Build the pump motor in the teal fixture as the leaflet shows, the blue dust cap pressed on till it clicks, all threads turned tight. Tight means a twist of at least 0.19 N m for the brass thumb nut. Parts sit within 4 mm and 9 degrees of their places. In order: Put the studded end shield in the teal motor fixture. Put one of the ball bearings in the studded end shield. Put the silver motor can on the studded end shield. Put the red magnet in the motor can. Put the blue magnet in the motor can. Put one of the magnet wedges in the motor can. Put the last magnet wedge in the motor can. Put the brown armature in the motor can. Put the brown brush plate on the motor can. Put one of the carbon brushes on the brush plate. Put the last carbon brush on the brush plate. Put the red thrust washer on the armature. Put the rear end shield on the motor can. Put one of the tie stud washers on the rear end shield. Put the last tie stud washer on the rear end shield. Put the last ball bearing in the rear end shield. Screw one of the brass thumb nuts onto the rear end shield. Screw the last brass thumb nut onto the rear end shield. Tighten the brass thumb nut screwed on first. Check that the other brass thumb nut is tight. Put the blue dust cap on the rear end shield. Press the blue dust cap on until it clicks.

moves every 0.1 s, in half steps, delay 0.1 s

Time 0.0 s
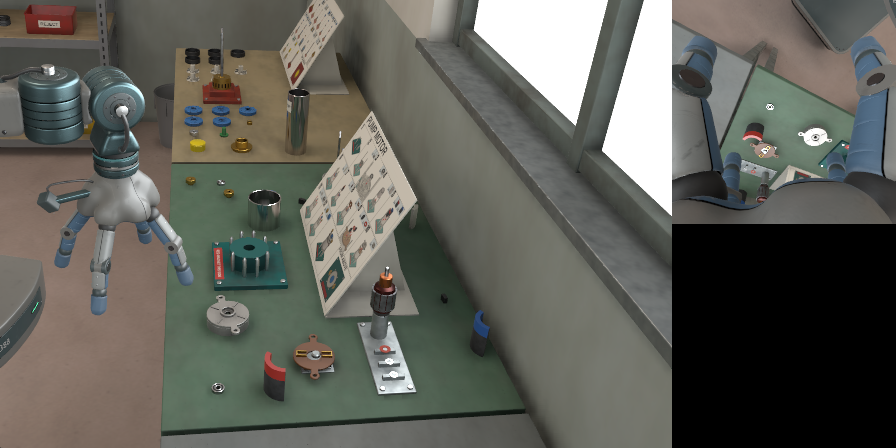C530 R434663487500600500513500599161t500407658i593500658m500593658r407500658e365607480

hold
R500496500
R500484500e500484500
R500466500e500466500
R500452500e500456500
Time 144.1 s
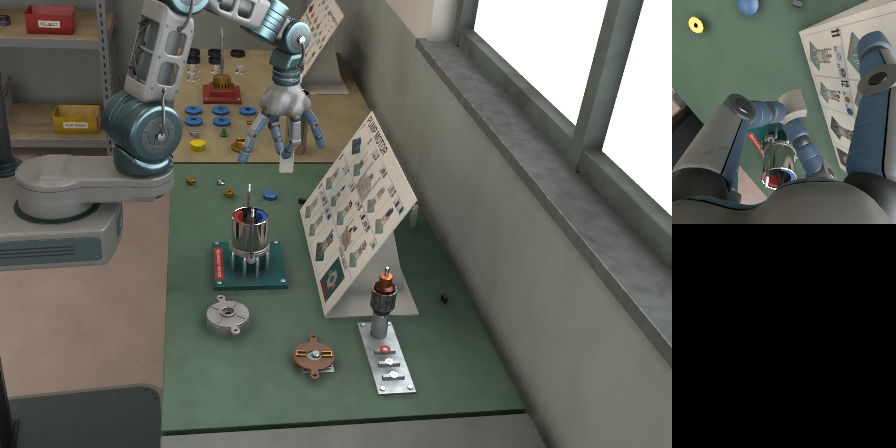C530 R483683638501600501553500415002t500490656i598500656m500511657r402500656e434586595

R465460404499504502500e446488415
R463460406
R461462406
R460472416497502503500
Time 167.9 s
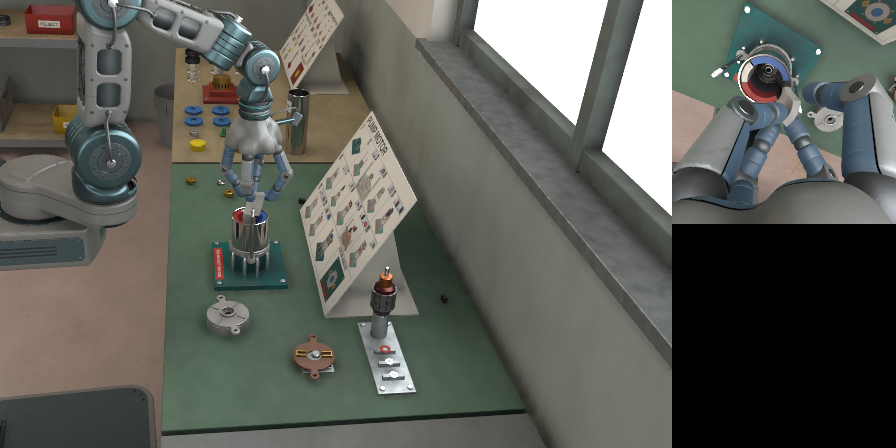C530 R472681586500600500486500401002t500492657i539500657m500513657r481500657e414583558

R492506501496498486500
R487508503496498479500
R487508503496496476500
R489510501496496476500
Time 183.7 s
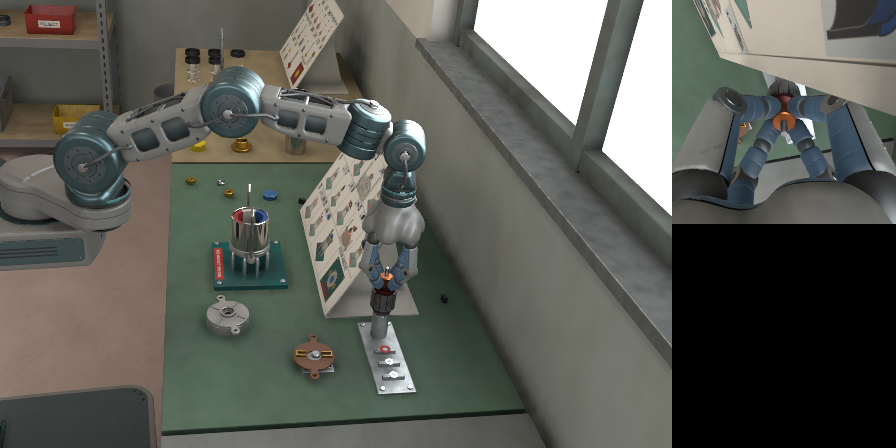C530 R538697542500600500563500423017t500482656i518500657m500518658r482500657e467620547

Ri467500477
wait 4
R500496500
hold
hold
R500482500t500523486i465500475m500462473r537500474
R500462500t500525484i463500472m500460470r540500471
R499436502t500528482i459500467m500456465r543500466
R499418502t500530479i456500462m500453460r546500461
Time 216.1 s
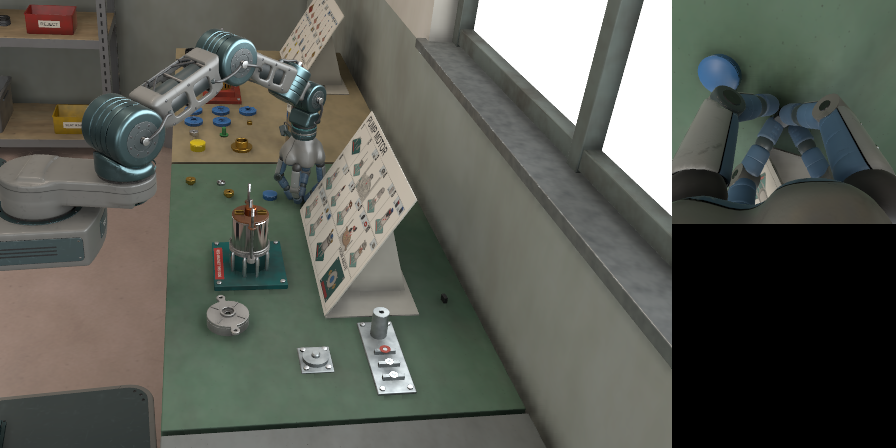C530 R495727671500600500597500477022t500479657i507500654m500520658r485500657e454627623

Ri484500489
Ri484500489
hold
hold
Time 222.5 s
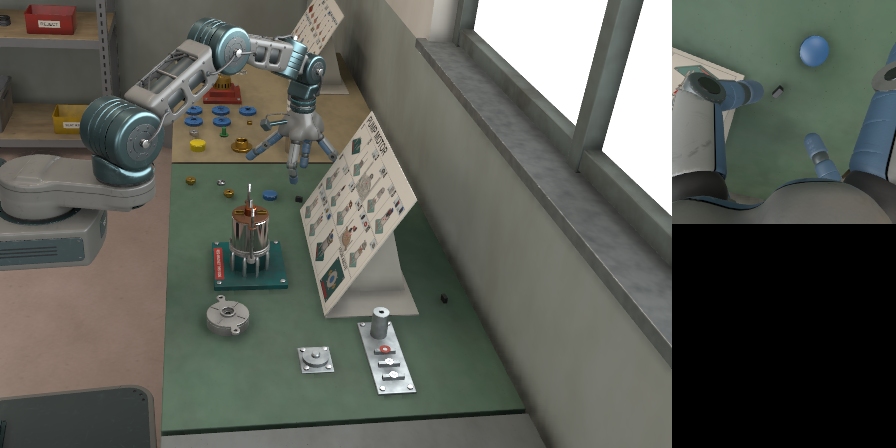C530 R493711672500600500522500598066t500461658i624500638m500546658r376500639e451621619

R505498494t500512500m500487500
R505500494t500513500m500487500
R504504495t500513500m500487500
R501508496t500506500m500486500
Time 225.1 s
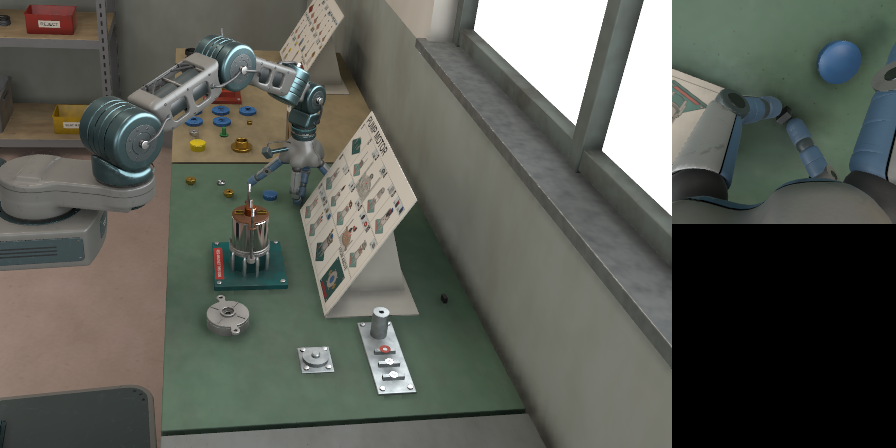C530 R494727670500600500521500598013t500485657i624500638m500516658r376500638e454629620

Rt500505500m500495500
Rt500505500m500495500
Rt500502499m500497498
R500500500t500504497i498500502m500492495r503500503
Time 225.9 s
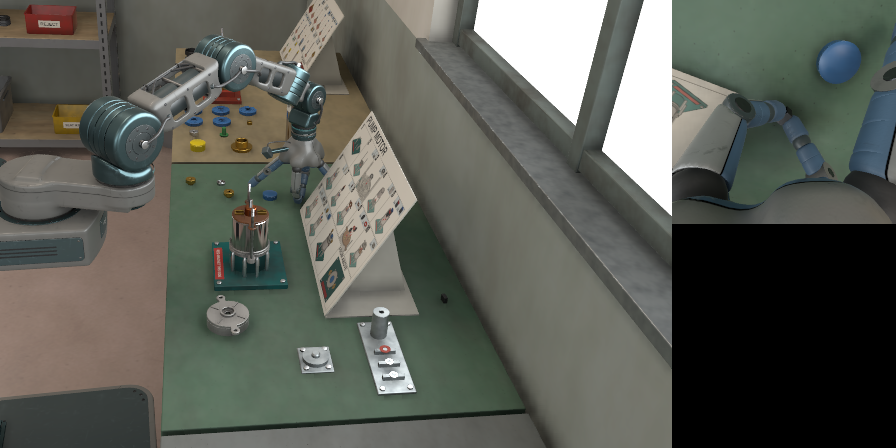C530 R494727670500600500521500598003t500489657i619500642m500511657r381500642e454629620

Ri493500505r507500505
Ri493500505r507500505
Ri493500505r507500505
R500492500i493500505r507500504
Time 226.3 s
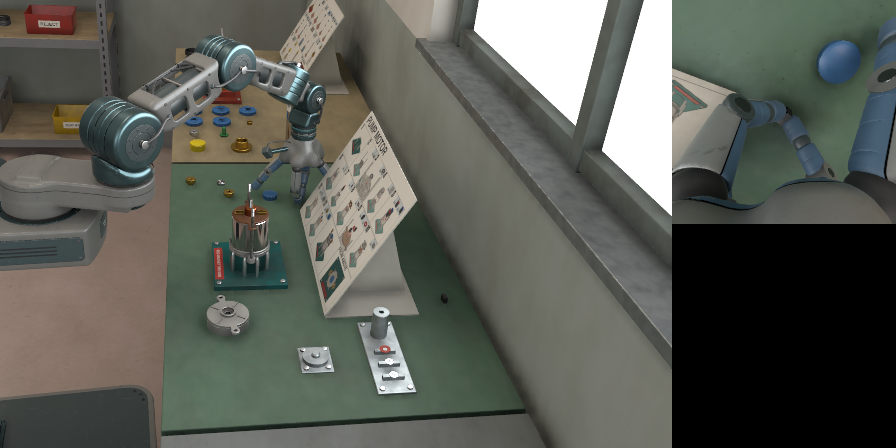C530 R494727670500600500521500598003t500489657i612500648m500512657r388500648e454629620

R500476500r507500504
R500474500i498500501r508500504
R500486500i503500498
Ri503500498r506500503
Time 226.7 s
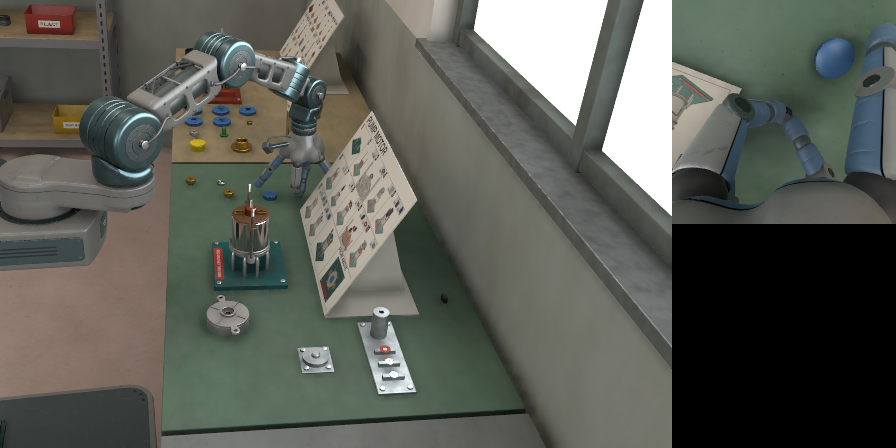C530 R494724671500600500521500598003t500489657i605500653m500512657r397500653e453627620

Ri500500499
hold
R500492500500498500500i497500501
R500478500i494500503
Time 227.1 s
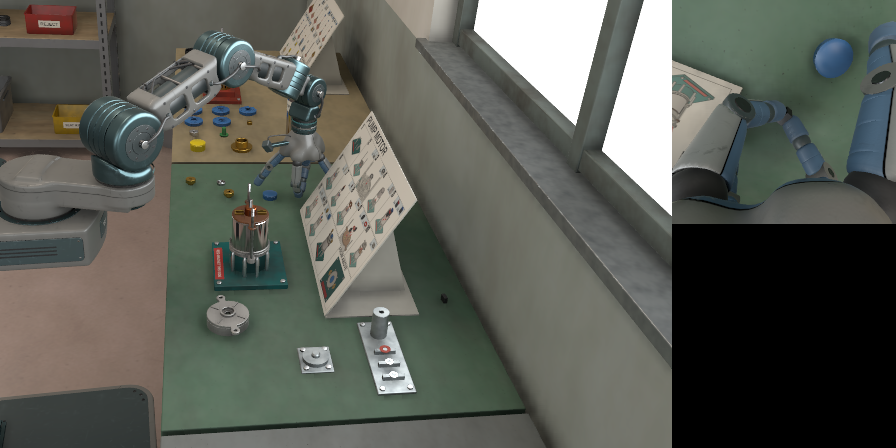C530 R494723671500600500521500598003t500489657i606500652m500512657r402500655e453627620

R497472500500492500500i492500504
R493474502500486500500
R492480504500480500500
R492486501500480500500
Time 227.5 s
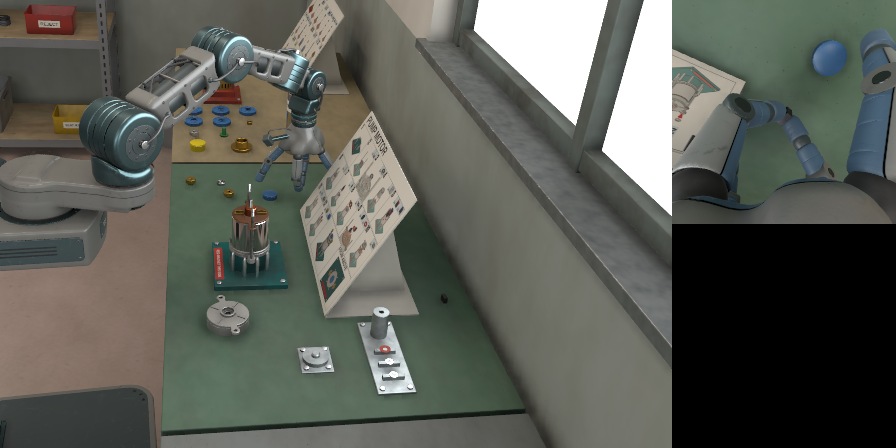C530 R494719671500600500517500599003t500489657i600500654m500512657r402500655e452624619

R490490500500476500500
R487492500500470500500
R481492498499460502500
R474488491499448502500
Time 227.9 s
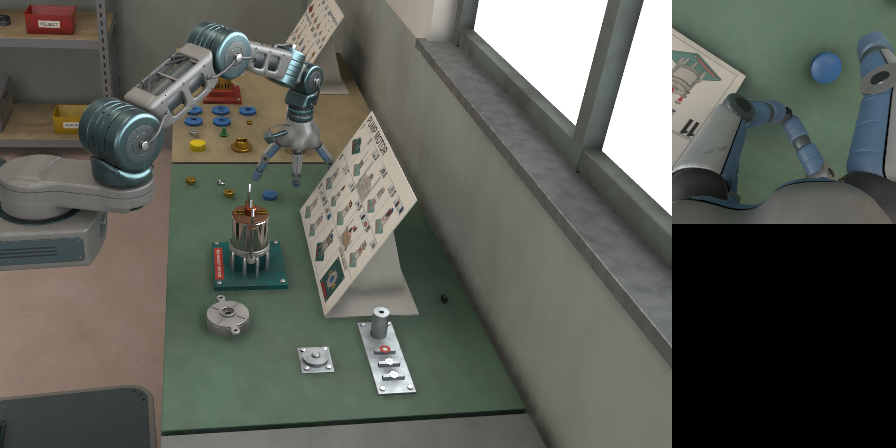C530 R492716671500600501500499600003t500489657i598500655m500512657r402500655e451622618

R464476471500446500500
R456458443500450500500
R457446423500462500500
R463444416500480500500e461444414
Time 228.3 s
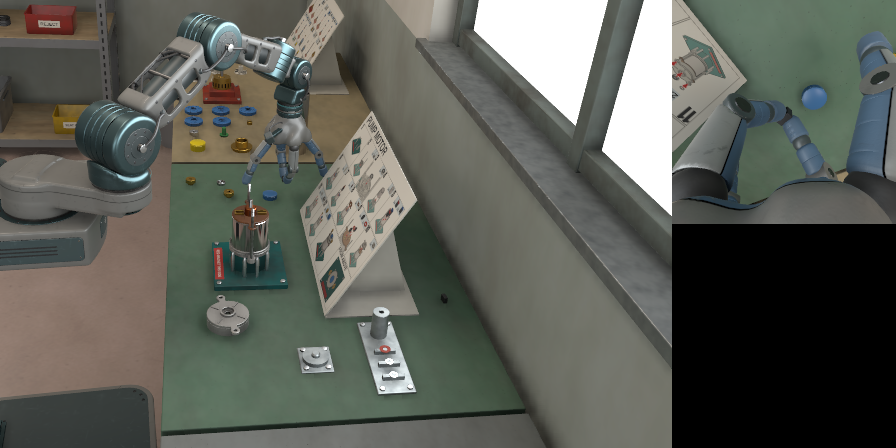C530 R484711665500600500460500592003t500489657i598500655m500512657r402500655e446615612

R470444411
R476446406499502502500
R482448405499508502500
R487452402499514502500
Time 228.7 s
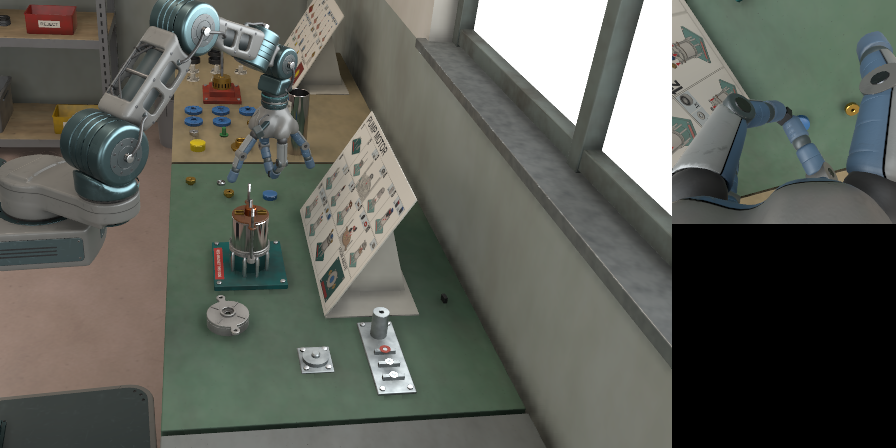C530 R478699646501600501452500588003t500489657i598500655m500512657r402500655e438603593

R492454398499518502500
R498456398499520502500
R500456399499520502500
R501456400499522502500
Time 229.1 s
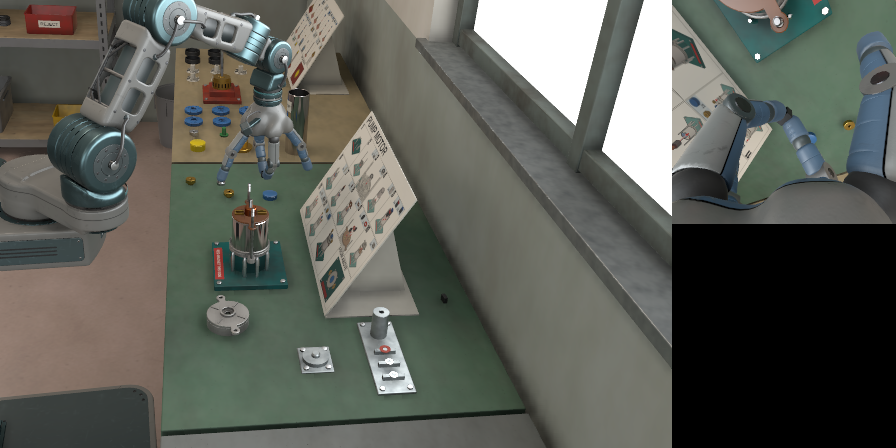C530 R476689625501600501462500593003t500489657i598500655m500512657r402500655e431594576

R501462400499522502500
R503472402499522502500
R503490417499518502500
R501510442499514502500
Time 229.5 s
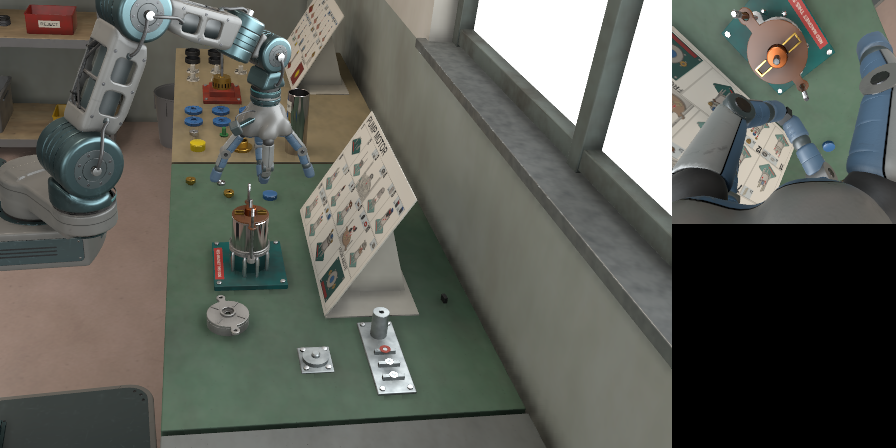C530 R476681604500600501477499597003t500489657i598500655m500512657r402500655e423589561

R502526468497508500500
R501538486
R501532496
R500516500
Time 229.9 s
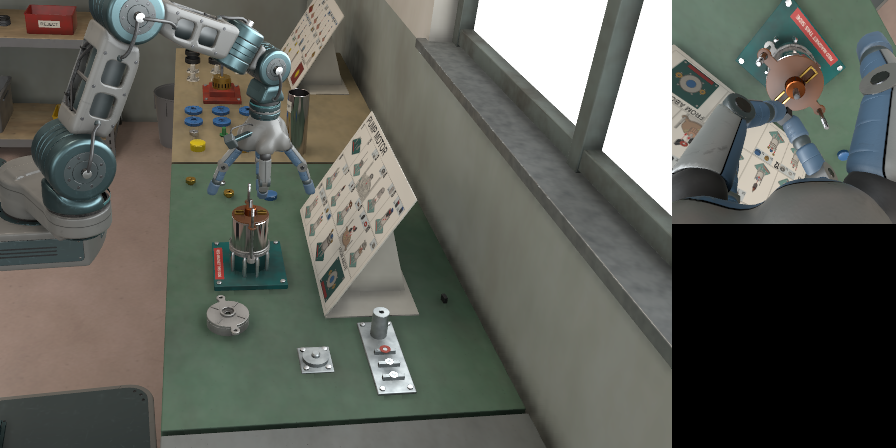C530 R476684595500600500484500599003t500489657i598500655m500512657r402500655e423589558

hold
hold
hold
R503504500501500508500
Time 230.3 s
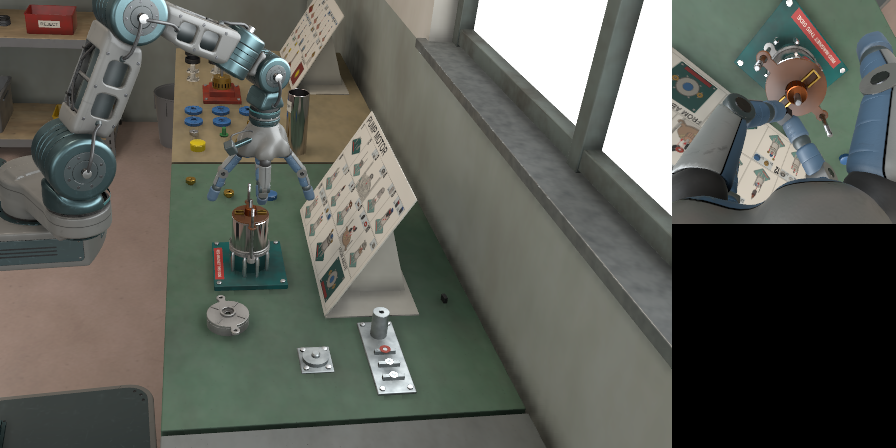C530 R476688595500600500484500599003t500489657i598500655m500512657r402500655e423589559

R506510499500498516500
R507512501499496520500
R504512501498496519500
R502512501498498512500e526518509
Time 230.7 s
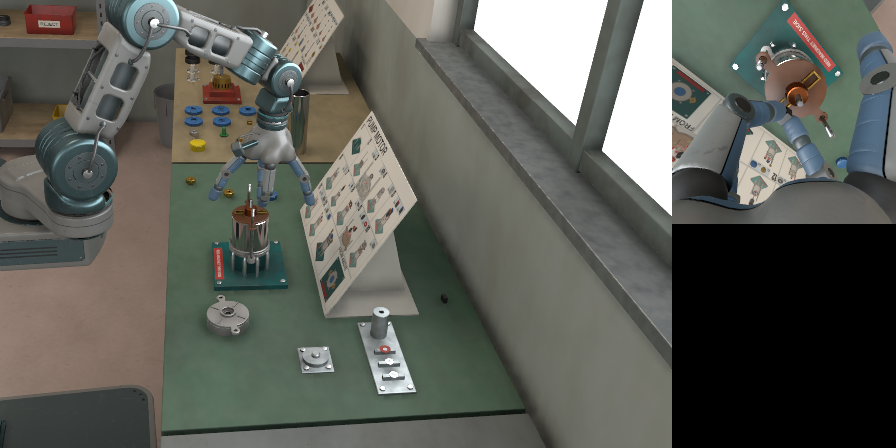C530 R477689595491600499482499598003t500489657i598500655m500512657r402500655e429591561

R500514500e512514502
R497510497
R496508499
R497508500
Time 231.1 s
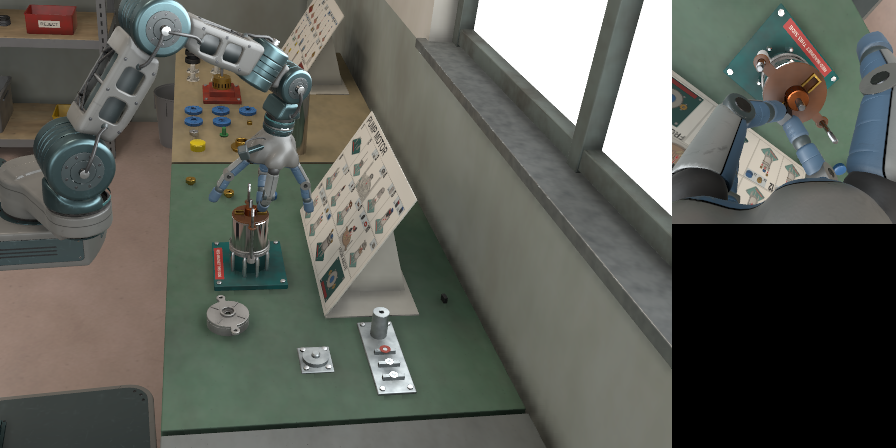C530 R477692595485599498481499598003t500489657i598500655m500512657r402500655e432594562

R498508499501500498500
R497510500502500488500
R496508499504500480500
R496504499503500484500
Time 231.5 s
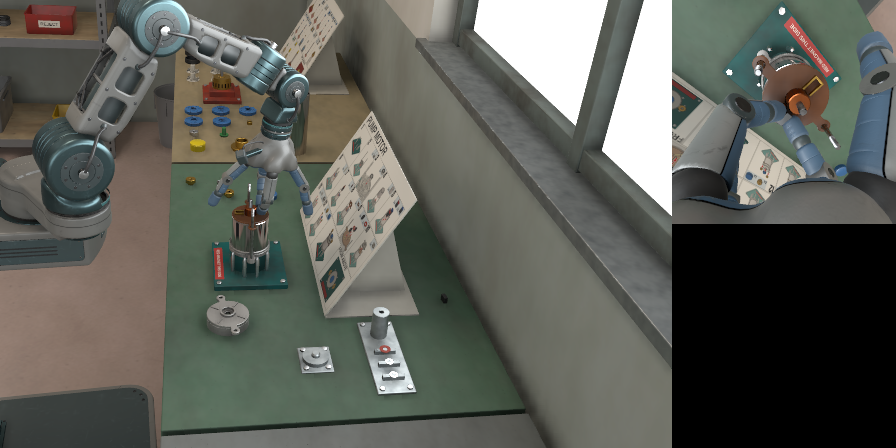C530 R476694595489599499482499598003t500489657i598500656m500512657r402500655e431594561

hold
hold
hold
Rt500505497m500492496
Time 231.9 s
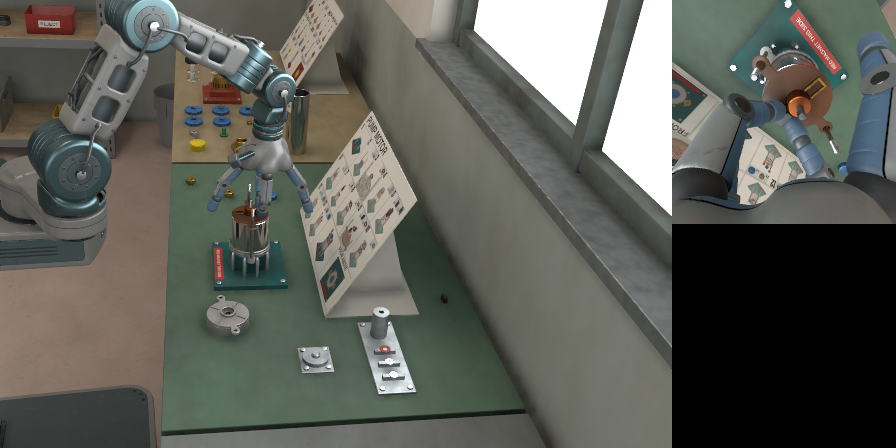C530 R476695595496600500481499598003t500489657i598500656m500512657r402500655e427592560

Rt500502499m500497499
Rt500499500m500501500
Rt500497500m500503500
hold
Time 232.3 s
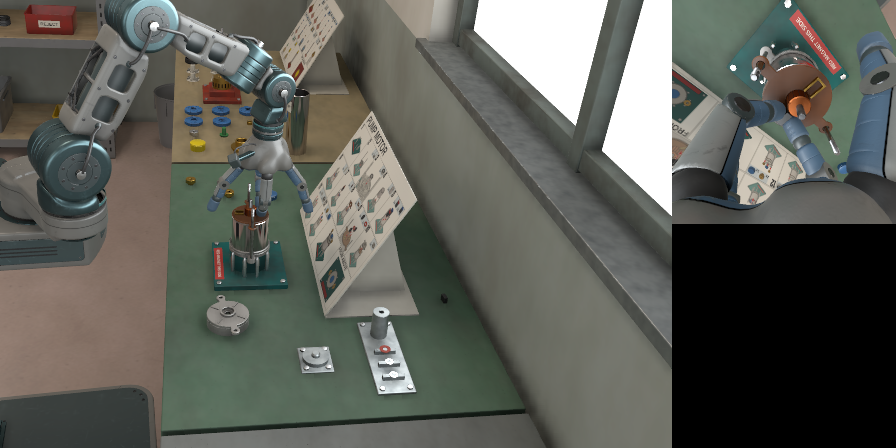C530 R476694595496600500481499598005t500489657i598500656m500512657r402500655e427592560

hold
hold
Rm500501500
R500496500
R500486500
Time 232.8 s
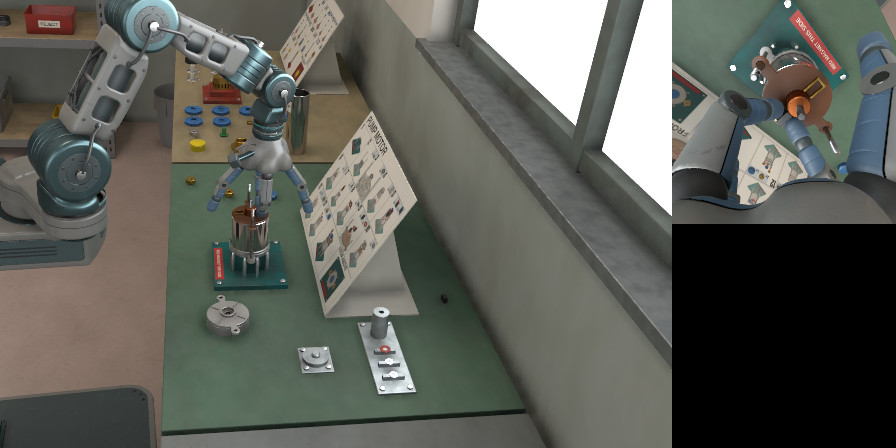C530 R476694595496600500481499598010t500486657i598500656m500515657r402500655e427592560

R500472500t500499500i512500494r488500494
R500454500t500498500i515500491r482500489
R500446500i517500489r485500491
R500462500t500499501i514500490r486500490
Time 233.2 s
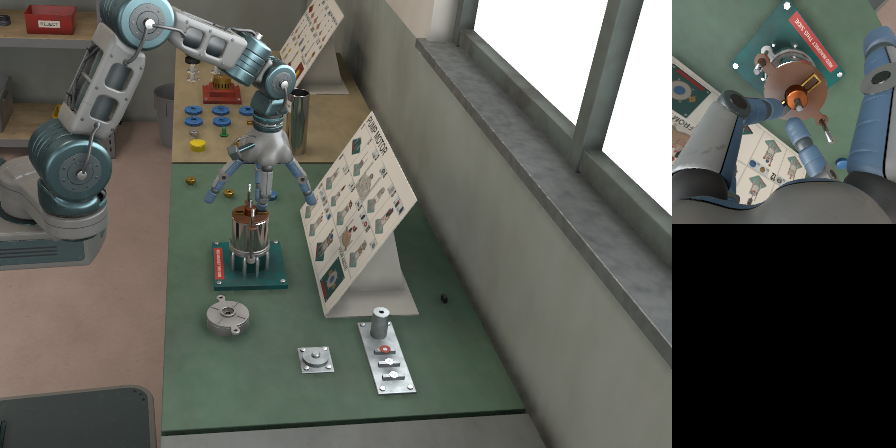C530 R476689595496600500481499598011t500485657i606500652m500515657r394500651e425591559

Ri512500491r489500491
R500500500i509500493m500501500
Rr494500495
Rt500499500m500501501r497500498
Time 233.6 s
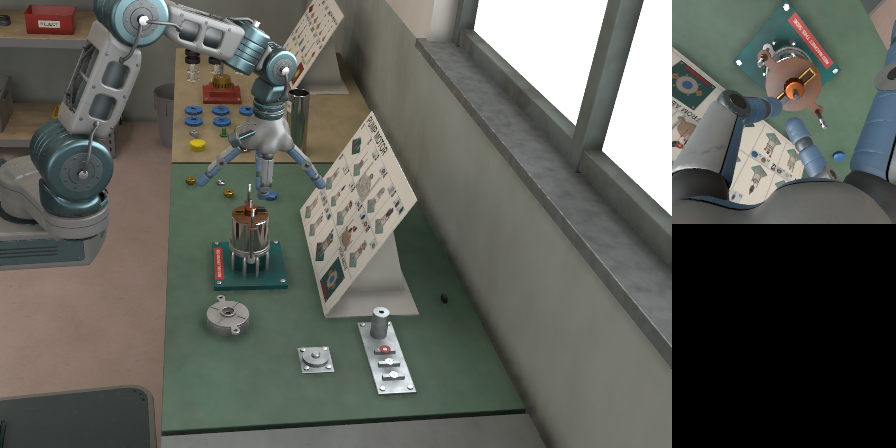C530 R476684595496600500481499598012t500484658i621500641m500515657r379500640e424590558

Rt500489504i497500503m500511505r503500503
Rt500464508i487500510m500536508r513500511
Rt500439504i477500516m500561504r524500516
Rt500436496i474500516m500566497r526500516
